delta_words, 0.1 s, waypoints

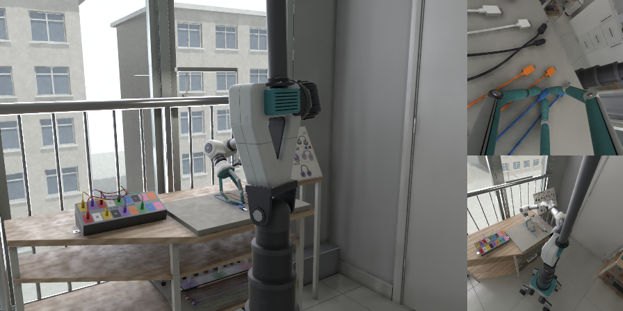R 23 497 1600, 40 68 -61, -54 -37 -76, 18, tips 0 -16 199, 13 8 199, -13 8 199. Base. Camera 533, 0 18 98, 100 1 0

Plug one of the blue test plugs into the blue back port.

R down 1 tipaway 0 open 2t500499501i501501501m499500501 B500500500
